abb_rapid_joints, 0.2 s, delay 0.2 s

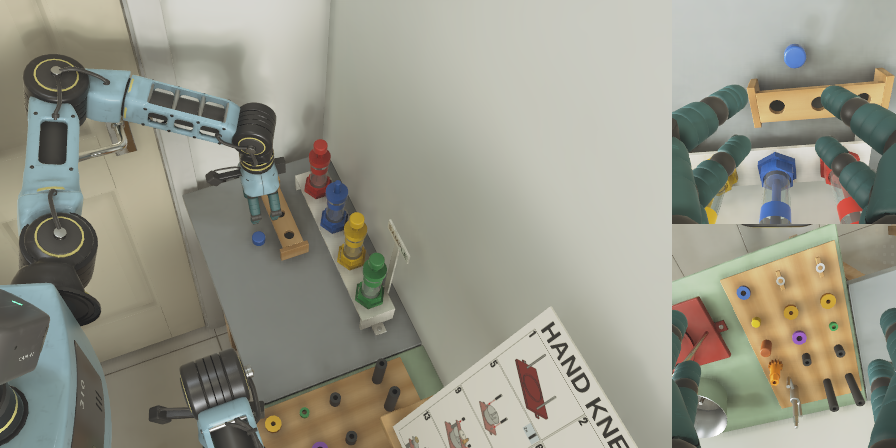R joints 92 13 -81 119 96 -97 17, 283 28 282, 0 0 -100, 0 100 0, 112, tips 19 -66 131, 19 66 131, -19 66 131, -19 -66 131. L joints 73 103 -88 111 -92 75 111, 337 493 160, 1 0 -100, -20 98 0, 43, tips 19 30 131, 19 -29 131, -19 -30 131, -19 29 131. Torso joints 742. Base. Camera 359 -248 1308, 9 51 -85, 100 -8 5
T_ROB_R: MoveAbsJ [91.9,12.9,-81.4,119.3,96.1,-96.9,17.0], vmax, fine, tool0;
T_ROB_R: g_MoveTo 111.7;
T_ROB_R: Set_thumb [18.6,-65.9,131.2];
T_ROB_R: Set_index [18.6,65.7,131.2];
T_ROB_R: Set_middle [-18.6,65.7,131.2];
T_ROB_R: Set_ring [-18.6,-65.7,131.2];
T_ROB_L: MoveAbsJ [72.7,102.5,-87.6,111.3,-91.9,74.6,110.9], vmax, fine, tool0;
T_ROB_L: g_MoveTo 42.8;
T_ROB_L: Set_thumb [18.5,29.7,131.2];
T_ROB_L: Set_index [18.6,-29.3,131.2];
T_ROB_L: Set_middle [-18.6,-30.2,131.5];
T_ROB_L: Set_ring [-18.6,29.4,130.9];
Set_torso [741.8];
Set_base [0.0,0.0,0.0];

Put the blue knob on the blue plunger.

T_ROB_L: MoveAbsJ [66.1,99.7,-98.7,107.5,-96.6,57.6,112.1], vmax, fine, tool0;
T_ROB_L: g_MoveTo 43.1;
T_ROB_L: Set_thumb [18.5,29.8,131.3];
T_ROB_L: Set_index [18.6,-29.6,131.2];
T_ROB_L: Set_middle [-18.6,-29.9,131.4];
T_ROB_L: Set_ring [-18.6,29.7,130.9];
Set_base [-0.1,-0.1,0.0];
